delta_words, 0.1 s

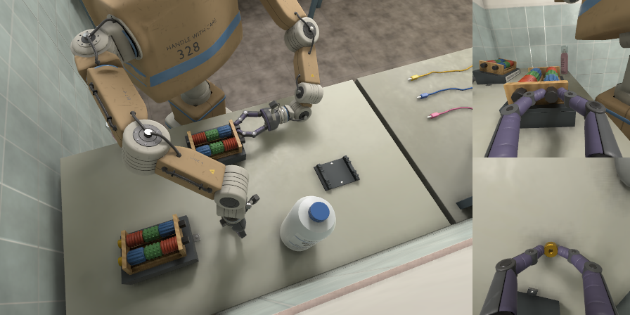R -7 856 189, 2 100 1, 57 0 -82, 18, tips 0 -18 146, 0 17 146. L 8 806 521, -95 0 -31, -31 0 95, 16, tips 0 17 146, 0 -16 146. Base. Camera 882, 0 90 45, 100 0 0

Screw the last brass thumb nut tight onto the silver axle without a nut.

R left 7 up 22 away 4 tipaway 4 ccw 2 tipright 5 close 15t500512496i500481492 L right 0 close 15t500488495i500520491 B500500500
